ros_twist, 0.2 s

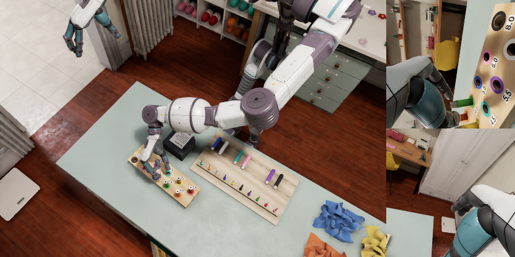R 750 -294 585, -1 0 -100, 98 -20 -1, 119, tips 21 -13 152, 30 130 154, 6 130 155. L 815 38 111, 1 77 -64, -100 1 0, 15, tips 22 -33 153, 23 -83 155, 9 -54 93. Base. Camera 1027 415 1242, -35 -33 -87, -70 72 1

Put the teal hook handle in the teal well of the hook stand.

right_twist: {linear: {x: 0.000, y: 0.000, z: 0.000}, angular: {x: 0.00, y: 0.00, z: 0.00}}
right_gripper: {position: 0.119}
right_thumb: {thumb_x: 0.000, thumb_y: 0.000, thumb_z: 0.000}
right_index: {index_x: 0.000, index_y: 0.000, index_z: 0.000}
right_middle: {middle_x: 0.000, middle_y: 0.000, middle_z: 0.000}
left_twist: {linear: {x: -0.152, y: 0.050, z: 0.110}, angular: {x: -0.50, y: 0.40, z: -0.44}}
left_gripper: {position: 0.009}
left_thumb: {thumb_x: -0.001, thumb_y: -0.021, thumb_z: 0.000}
left_index: {index_x: 0.001, index_y: 0.022, index_z: 0.000}
left_middle: {middle_x: 0.000, middle_y: 0.000, middle_z: 0.000}
cmd_vel: {linear: {x: 0.000, y: 0.000}, angular: {z: 0.00}}
